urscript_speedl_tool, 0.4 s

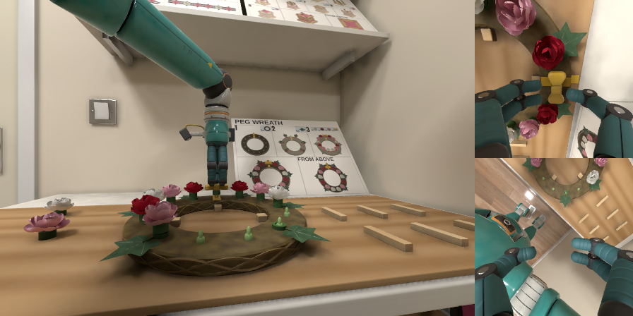R 108 -187 135, 0 100 -1, 59 1 81, 49, tips 0 -33 130, 12 32 131, -12 32 131. L -48 62 417, 0 100 0, -14 0 99, 33, tips 0 26 130, 12 -25 131, -12 -24 131. Base. Head -9 0. Camera 981, 0 0 100, 100 0 0

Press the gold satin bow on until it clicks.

speedl(in_tool([0.000, 0.000, 0.000, 0.00, 0.00, 0.00]), a=5) # right
rq_move(156) # right
set_thumb([0.000, 0.000, 0.000]) # right
set_index([0.000, 0.000, 0.000]) # right
set_middle([0.000, 0.000, 0.000]) # right
speedl(in_tool([0.002, -0.050, -0.016, 0.00, 0.00, 0.00]), a=5) # left
rq_move(188) # left
set_thumb([0.000, 0.000, 0.000]) # left
set_index([0.000, 0.000, 0.000]) # left
set_middle([0.000, 0.000, 0.000]) # left
set_base([0.000, 0.000, 0.000])
set_head([0.00, 0.00])
